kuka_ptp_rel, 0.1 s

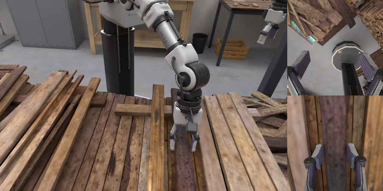R joints 103 8 48 -14 -44 46, 755 -365 60, 18 -16 -97, -70 -71 -1, 48. L joints 126 0 68 0 -58 0, 680 248 216, 0 0 -100, 0 -100 0, 96. Torso joints 703. Camera 959 -712 538, -59 53 -61, 65 76 3

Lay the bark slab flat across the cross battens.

R: PTP_REL {A1 -0.28, A2 0.07, A3 -0.41, A4 0.18, A5 -0.03, A6 -0.17}
R: GRIP(57.9)
